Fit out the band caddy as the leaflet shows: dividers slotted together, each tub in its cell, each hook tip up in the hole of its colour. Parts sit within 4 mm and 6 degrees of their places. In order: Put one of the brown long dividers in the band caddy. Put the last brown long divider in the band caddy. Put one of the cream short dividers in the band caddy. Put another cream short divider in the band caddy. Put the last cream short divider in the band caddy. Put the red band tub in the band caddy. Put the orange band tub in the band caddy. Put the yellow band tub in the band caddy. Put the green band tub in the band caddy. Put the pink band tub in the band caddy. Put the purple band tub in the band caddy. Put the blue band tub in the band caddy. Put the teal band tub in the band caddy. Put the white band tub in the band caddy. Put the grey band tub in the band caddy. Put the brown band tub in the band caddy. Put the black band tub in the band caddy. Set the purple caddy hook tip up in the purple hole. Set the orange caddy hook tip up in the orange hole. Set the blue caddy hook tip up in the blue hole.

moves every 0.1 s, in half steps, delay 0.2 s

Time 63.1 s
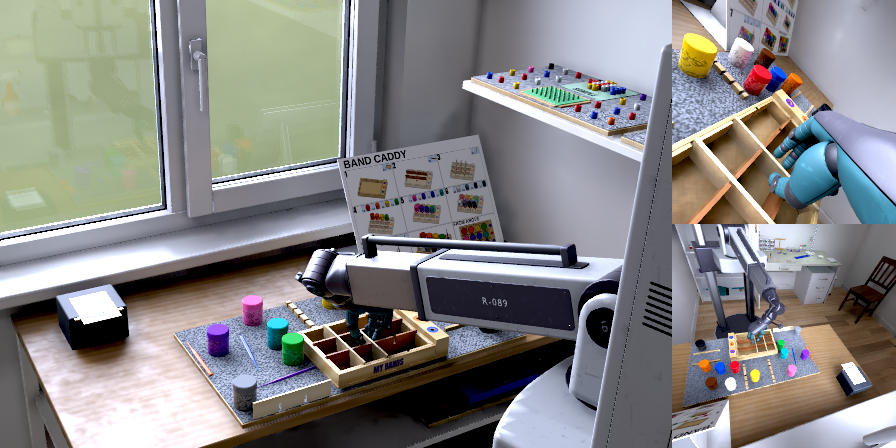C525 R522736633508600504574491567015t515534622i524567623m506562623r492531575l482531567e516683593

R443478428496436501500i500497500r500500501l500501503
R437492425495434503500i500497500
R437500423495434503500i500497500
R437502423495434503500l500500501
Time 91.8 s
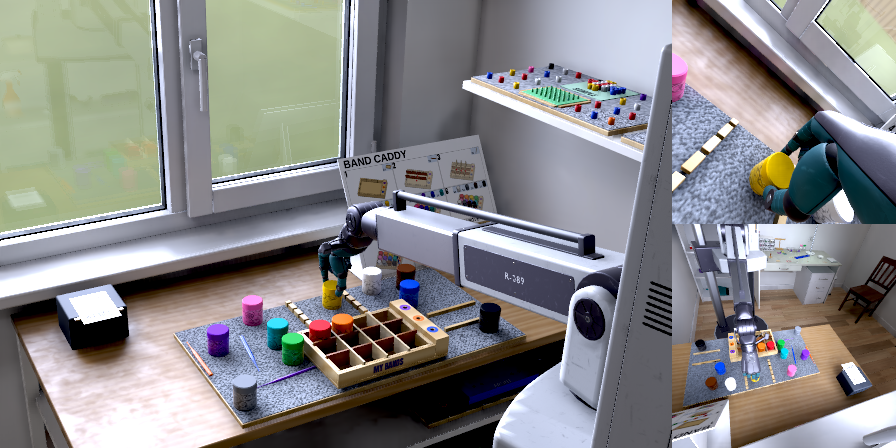C525 R504736684501600500451500587021t515518622i516572623m507536585r492531576l482532569e532680639

R503450496m500498496r500499496l501499496
R512426476t501515497m500499496r500499496
R524416451i502485498m500499496r500499496l501499496
R539434423m500499496r500499496
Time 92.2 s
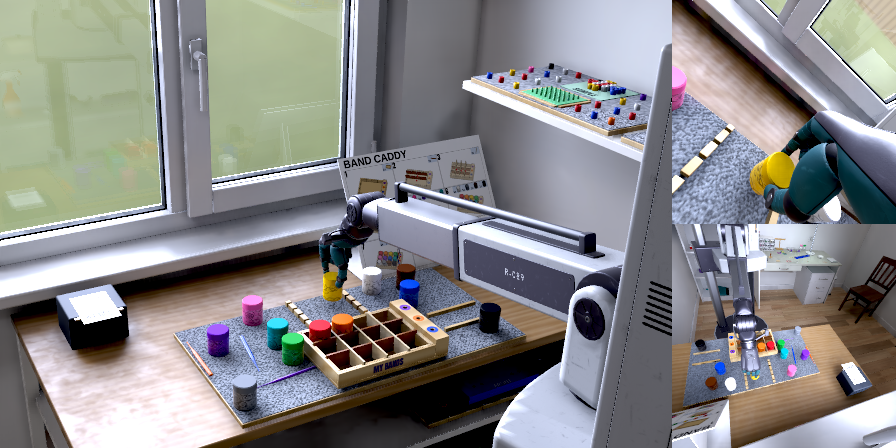C525 R504730683501600500451500587019t515519621i515572623m507533581r492530573l483531564e532675639

R548464404m500499496r500499496l501500497
R551486395t502514497m500499496r500499496
R550500401
R539514423m500500497r500500496l500501499
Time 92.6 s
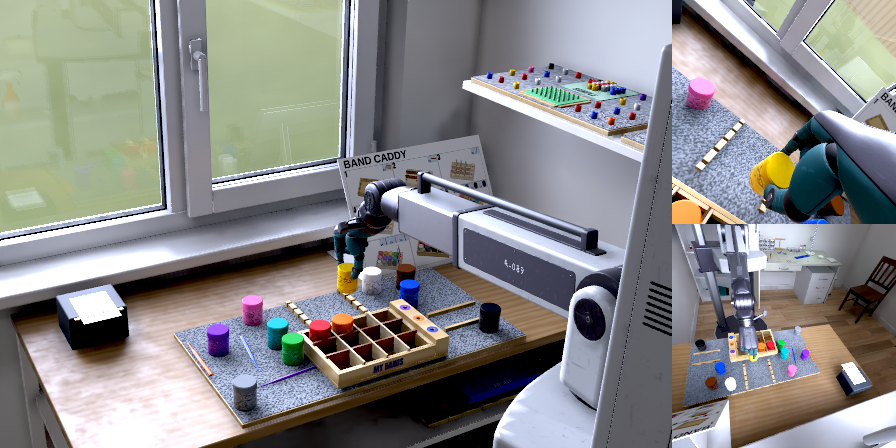C525 R513716665500600501451499587018t515519621i516572623m507532575r492528568l484530559e540663623

R524522453
R511518480m500500497l500501499
hold
R500502500498500500500
